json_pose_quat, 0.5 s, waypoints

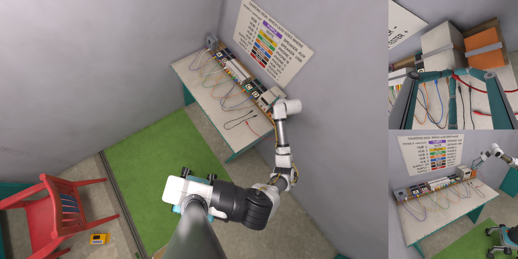R 714 -400 173, 57 0 -82, -82 0 -57, 8, tips 0 -9 199, 9 4 199, -11 5 199. Base. Camera 29 -5 1142, 35 10 -93, 24 -97 -1
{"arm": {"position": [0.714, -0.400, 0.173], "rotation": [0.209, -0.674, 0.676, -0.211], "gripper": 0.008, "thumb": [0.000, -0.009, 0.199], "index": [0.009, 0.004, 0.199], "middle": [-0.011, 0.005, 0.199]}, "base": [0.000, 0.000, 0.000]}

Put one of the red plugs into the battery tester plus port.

{"arm": {"position": [0.715, -0.402, 0.164], "rotation": [0.202, -0.673, 0.682, -0.203], "gripper": 0.014, "thumb": [0.000, -0.014, 0.200], "index": [0.011, 0.007, 0.200], "middle": [-0.011, 0.006, 0.200]}}
